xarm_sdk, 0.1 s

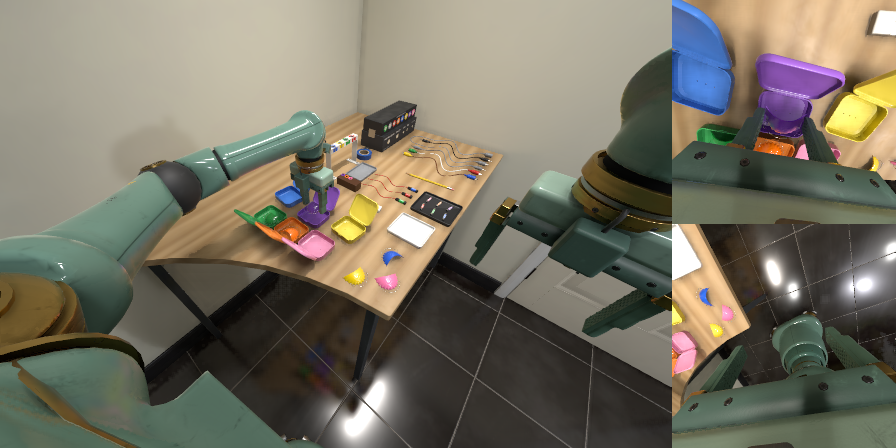R 428 -76 237, 0 0 -100, -28 -96 0, 110. L 597 361 50, 0 -1 -100, -13 -99 1, 53. Camera 188 42 479, 61 37 -70, 52 -86 0
right.set_servo_cartesian([428.4, -76.0, 236.9, 179.8, 0.2, -16.1])
right.set_gripper_position(850)
left.set_servo_cartesian([596.5, 360.9, 49.6, 179.3, 0.1, -7.4])
left.set_gripper_position(413)

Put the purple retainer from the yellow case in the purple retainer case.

right.set_servo_cartesian([428.5, -76.1, 236.8, 179.8, 0.2, -16.1])
left.set_servo_cartesian([596.2, 360.6, 46.9, 178.6, -0.1, -7.4])
left.set_gripper_position(393)
